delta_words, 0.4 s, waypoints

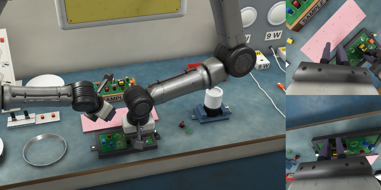R -16 846 787, 0 100 1, -97 0 -23, 17. L -120 807 882, 33 82 47, 76 6 -65, 19. Base. Camera 1703, 0 64 77, 100 0 0

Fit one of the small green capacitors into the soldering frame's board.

R up 15 close 1 B500500500
